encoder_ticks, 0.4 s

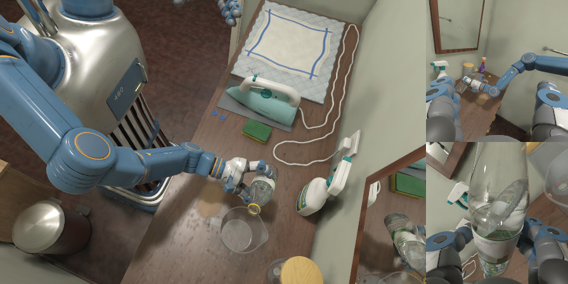R joints 29 90 25 82 154 63 -77, 676 -128 153, 99 6 -13, -6 -61 -79, 53, tips 0 -40 115, 15 36 118, -15 36 117. L joints 25 25 -8 130 74 76 -54, 397 145 439, 37 -93 -7, -88 -37 31, 115, tips 0 72 116, 15 -71 117, -15 -71 117. Torso joints 416. Camera 616 -382 880, -14 40 -90, 93 38 2
2378,3069,2337,2982,3805,2763,1173,53,0,-40,115,15,36,118,-15,36,117,2327,2329,1962,3529,2895,2911,1431,115,0,72,116,15,-71,117,-15,-71,117,416

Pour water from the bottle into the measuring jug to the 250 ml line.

2396,3093,2365,2967,3763,2756,1259,38,0,-32,114,15,28,115,-15,29,115,2327,2328,1962,3530,2895,2911,1430,115,0,72,116,15,-71,117,-15,-71,117,416
